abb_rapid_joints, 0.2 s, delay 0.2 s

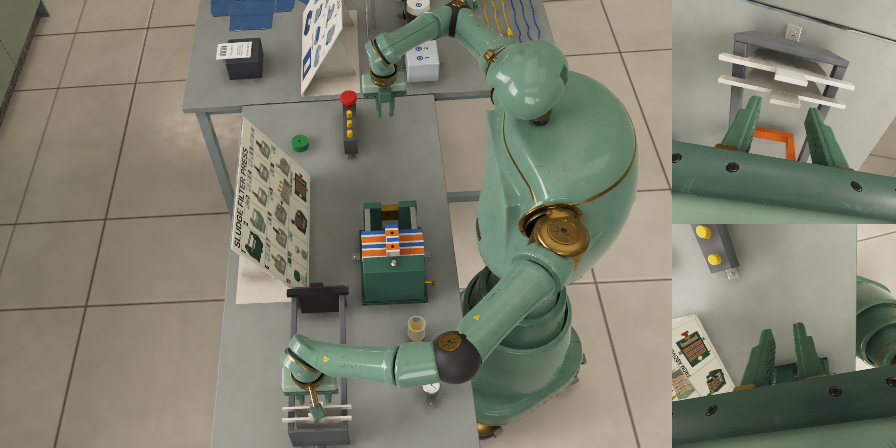R joints 50 72 -35 128 135 -134 9, 359 -345 239, -1 -1 -100, -100 0 1, 20. L joints 100 50 -112 68 125 -87 -49, 560 410 157, 0 0 -100, 100 -1 0, 46. Torso joints 341. Base. Camera 423 969 1584, 5 -58 -81, -100 2 -7
T_ROB_R: MoveAbsJ [49.9,72.4,-35.4,128.3,135.0,-133.8,8.7], vmax, fine, tool0;
T_ROB_R: g_MoveTo 20.4;
T_ROB_L: MoveAbsJ [100.1,49.5,-111.5,67.9,124.7,-87.1,-48.7], vmax, fine, tool0;
T_ROB_L: g_MoveTo 46.3;
Set_torso [340.7];
Set_base [0.0,0.0,0.0];

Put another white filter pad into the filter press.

T_ROB_L: MoveAbsJ [96.9,48.5,-111.0,66.2,123.0,-84.2,-50.1], vmax, fine, tool0;
T_ROB_L: g_MoveTo 6.3;
